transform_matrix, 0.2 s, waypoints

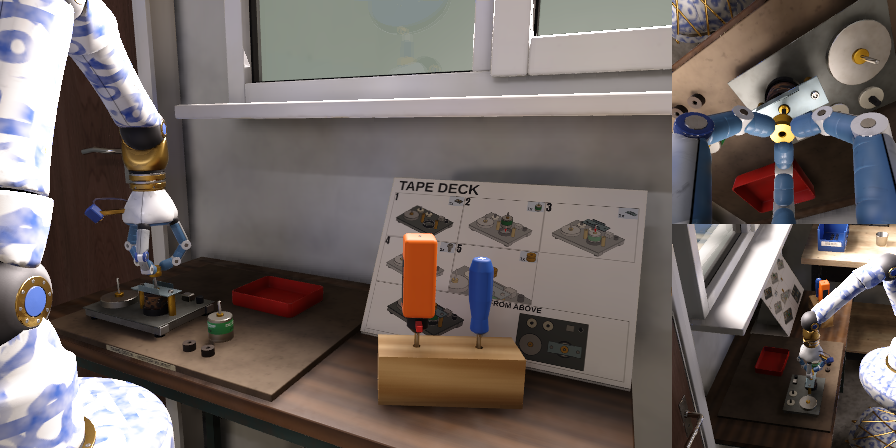R 323 324 112, 0 0 -100, 60 80 0, 16, tips 0 -17 132, 14 8 132, -13 7 132. Base. Camera 45 -561 377, 60 77 -20, 79 -62 -1
matrix: -0.801 0.599 -0.001 0.323 0.599 0.801 0.000 0.324 0.001 -0.001 -1.000 0.112; gripper: 0.016; thumb: 0.000 -0.017 0.132; index: 0.014 0.008 0.132; middle: -0.013 0.007 0.132
base: 0.000 0.000 0.000

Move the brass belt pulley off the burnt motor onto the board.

matrix: -0.800 0.599 -0.002 0.328 0.599 0.800 -0.001 0.302 0.001 -0.002 -1.000 0.125; gripper: 0.002; thumb: 0.000 -0.014 0.131; index: 0.009 0.005 0.129; middle: -0.008 0.004 0.129
